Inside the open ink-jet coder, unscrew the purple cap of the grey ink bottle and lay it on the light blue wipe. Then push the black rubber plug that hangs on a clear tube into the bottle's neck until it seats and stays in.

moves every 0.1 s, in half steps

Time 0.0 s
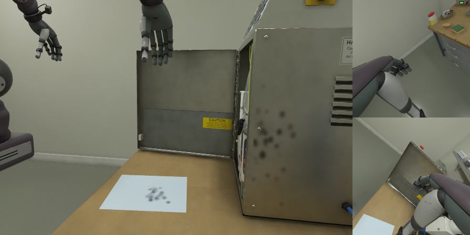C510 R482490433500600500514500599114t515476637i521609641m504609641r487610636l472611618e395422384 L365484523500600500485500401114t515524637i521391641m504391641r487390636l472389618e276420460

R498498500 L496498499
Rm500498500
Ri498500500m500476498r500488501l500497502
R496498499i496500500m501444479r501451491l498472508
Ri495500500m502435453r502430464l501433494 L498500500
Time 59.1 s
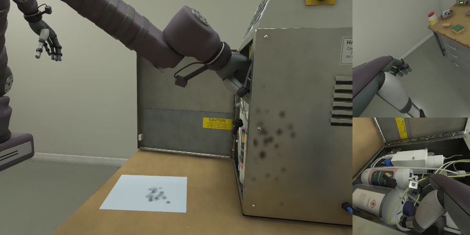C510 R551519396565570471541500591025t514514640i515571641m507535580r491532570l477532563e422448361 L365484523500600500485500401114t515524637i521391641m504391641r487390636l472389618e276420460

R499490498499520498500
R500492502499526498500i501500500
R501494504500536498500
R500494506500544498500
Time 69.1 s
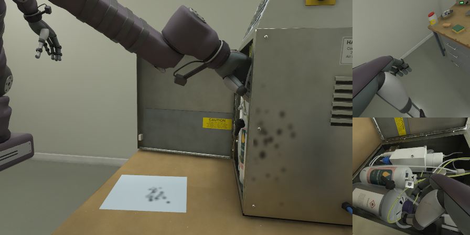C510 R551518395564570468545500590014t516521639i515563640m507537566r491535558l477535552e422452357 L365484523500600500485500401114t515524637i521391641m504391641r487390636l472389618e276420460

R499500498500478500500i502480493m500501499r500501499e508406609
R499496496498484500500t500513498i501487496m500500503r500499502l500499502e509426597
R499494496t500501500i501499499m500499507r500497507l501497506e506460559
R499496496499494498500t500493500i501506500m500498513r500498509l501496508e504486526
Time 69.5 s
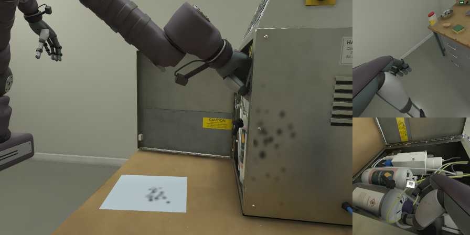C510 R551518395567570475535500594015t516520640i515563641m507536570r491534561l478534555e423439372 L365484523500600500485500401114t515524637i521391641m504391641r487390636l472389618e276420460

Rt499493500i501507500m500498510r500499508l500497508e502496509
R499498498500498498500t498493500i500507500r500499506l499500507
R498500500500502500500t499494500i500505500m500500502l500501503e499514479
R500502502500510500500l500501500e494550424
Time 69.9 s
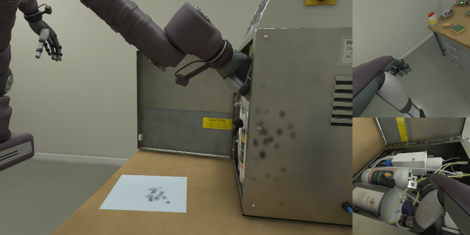C510 R551518395567570476534500594023t515515640i515571640m507535580r491532570l478532564e423439373 L365484523500600500485500401114t515524637i521391641m504391641r487390636l472389618e276420460

R497500503498518500500t499495500l500500499e491590382
R496494501498522500500e493608379
R496490499498524500500i500500501
R498492500499532498500t500496500i500499500
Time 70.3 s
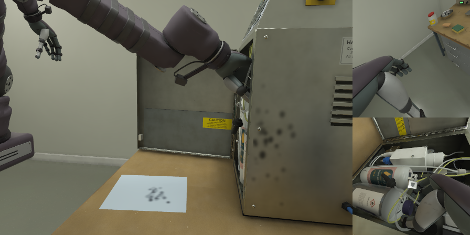C510 R551518395563570466546501589024t514515639i515571641m507535580r491532570l478532563e422453356 L365484523500600500485500401114t515524637i521391641m504391641r487390636l472389618e276420460

R501494504500540498500i500499500
R500494508500546498500t501495500
R502494509500548498500
R502494509500550498500
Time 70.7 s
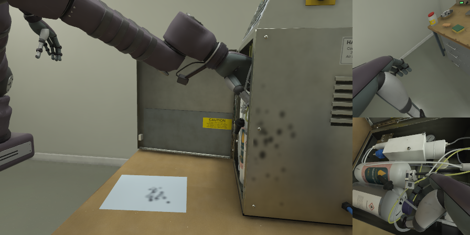C510 R551518395552570451568500573022t515515639i515569641m507535580r491532570l478532563e427462353 L365484523500600500485500401114t515524637i521391641m504391641r487390636l472389618e276420460

R502494509500550498500t501500500i500497500
R502494509500550500500t500503500i500495500
R502494509500548500500t500504500i500495500
R502496507500538500500t500504500i500501500
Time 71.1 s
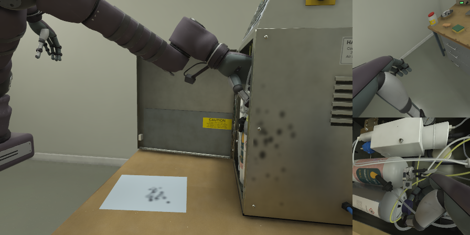C510 R551518396537570439586500551016t515519639i515565641m507535580r491532570l478532563e434462359 L365484523500600500485500401114t515524637i521391641m504391641r487390636l472389618e276420460

Rt501500500i500498499
Rt501508499i501490497m500500498r500500498l500500498
R500496502498500501500t501515497i501483495m500500496r500500496l500500497
R498496501498488501500t501519496i502480493m500500496l500500497
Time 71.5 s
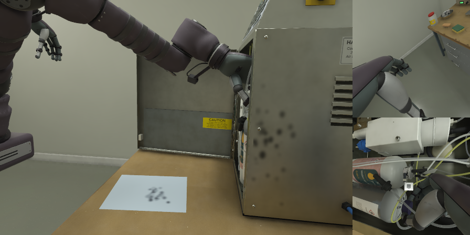C510 R551518396534570437588499547014t515520639i515563640m507535577r491532567l478532560e436461362 L365484523500600500485500401114t515524637i521391641m504391641r487390636l472389618e276420460

R494498499498472501500t501520495m500500496r500500496l500501497
R493498496500460500500i502481493m500500496r500501496l500501497
R493496496500454500500m500500496l500501497
R493496496500452500500m500500496r500501497l500501497
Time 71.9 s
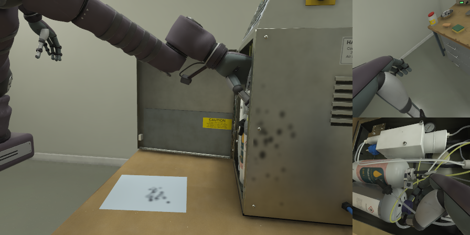C510 R551518395548569446575499566014t516520639i515563640m507535572r491533563l478533557e431462356 L365484523500600500485500401114t515524637i521391641m504391641r487390636l472389618e276420460

R495496497500452502500m500500496r500501497l500501497
R495498497500452502500
R493498494500452500500i502480493m500501497r500501497l500501497
R495498495500458500500
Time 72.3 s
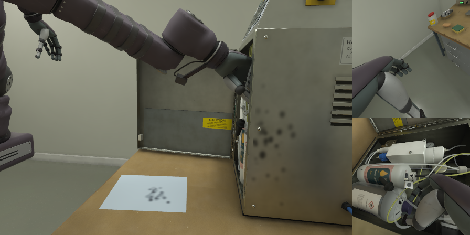C510 R551518395561569462553500585014t516520639i515563640m507536568r491534559l478534553e424460352 L365484523500600500485500401114t515524637i521391641m504391641r487390636l472389618e276420460

R495498495500466500500
R498496493500472500500m500502498r500502499l499501499e489456526
R498496493498476500500e494496499
R497498497499484498500
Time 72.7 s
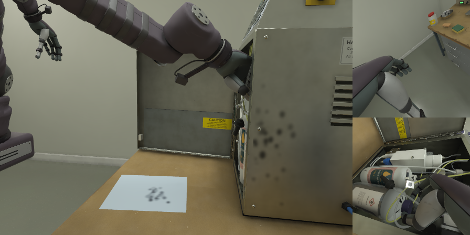C510 R551518395566570473538500592015t516520639i515563640m507538565r491536558l477535551e421454355 L365484523500600500485500401114t515524637i521391641m504391641r487390636l472389618e276420460

hold
R496498501498496500500
hold
hold
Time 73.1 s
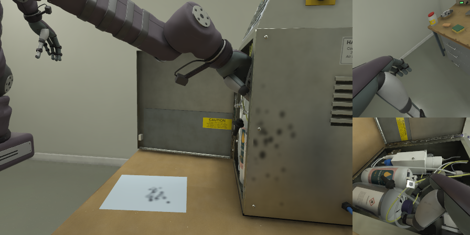C510 R551518395567570474536500593015t516520639i515563640m507538565r491536558l477536551e421455353 L365484523500600500485500401114t515524637i521391641m504391641r487390636l472389618e276420460

hold
hold
R498498500500498498500t500519496l500500501
R498498500500496498500t500512498i502487496m500499504r500498503l501499503
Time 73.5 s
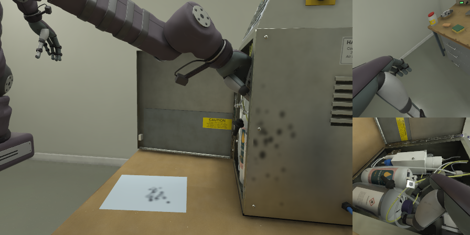C510 R551518395567570475536500593015t516520639i515563640m507538566r491536558l477536552e421456353 L365484523500600500485500401114t515524637i521391641m504391641r487390636l472389618e276420460

Rt499501500i501499499m500499507r500496508l501498505
R498498500498496500500t499494500i500506500m500498512r500498507l501496508
Rt499494500i500507500m500500508r500499507l500498507
R498498500498502500500t499494500i500507500m500499506r500499506l500499506
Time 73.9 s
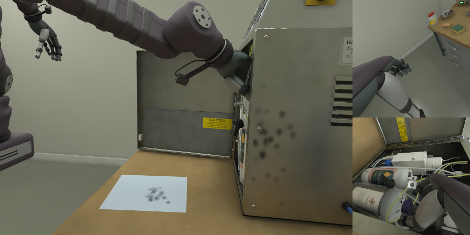C510 R551518395567570476534500594021t516516639i515569640m507536577r491533567l478532561e421457352 L365484523500600500485500401114t515524637i521391641m504391641r487390636l472389618e276420460

R498498500500512500500t499495500m500499503r500499504e501486513
R497498503500522500500t499495500e503500503
R499498506500528498500
R498496508500534498500t499495500
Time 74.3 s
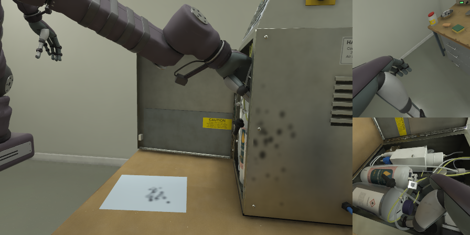C510 R551518395563570467546500589022t515515639i515571640m507535580r491532570l478532563e422457353 L365484523500600500485500401114t515524637i521391641m504391641r487390636l472389618e276420460

R500494508500540498500t499494500
R502494509500544498500
R502496509499546498500i500501501
R502496509500548500500t501495501
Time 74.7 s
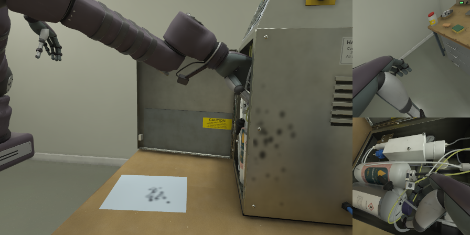C510 R551518396553570452567500574024t514514639i515571641m507535580r491532570l478532563e427464352 L365484523500600500485500401114t515524637i521391641m504391641r487390636l472389618e276420460

R500496508500548500500t501500500i500497500
R502496507500548500500t501509500i500494499
R502494507498546500500t501504500i500494500
R500494506500534500500t500504500i500495500
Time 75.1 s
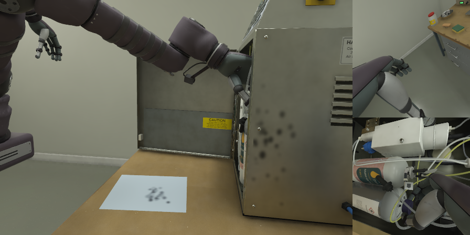C510 R551518396540570440583500555016t515519640i515566641m507535580r491532570l478532563e434464358 L365484523500600500485500401114t515524637i521391641m504391641r487390636l472389618e276420460

R500496506500520500500t500505499i500494498m500500499r500500499l500500499
Rt501515497i501486495m500500496r500500496l500500497
R500498502498498501500t502522495i502480493
R496496499498484501500m500500496r500500496l500500497
